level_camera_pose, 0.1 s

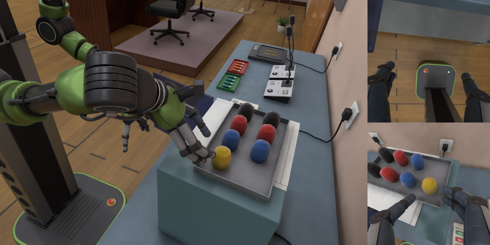R 64 346 366, 68 73 -5, -8 0 -100, 51, tips 0 -34 145, 12 34 147, -12 34 147. L -157 678 729, 10 99 -12, -39 -7 -92, 126, tips 0 75 145, 12 -74 147, -12 -74 147. Camera 1481, 4 63 78, 100 -6 0
R516586341568573495492500400051t500500500i500500500m500500500 L461669432510599488461493408126t500500500i500500500m500500500

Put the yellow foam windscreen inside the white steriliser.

R520589341568573494492500400050 L461669432511599488460493408126
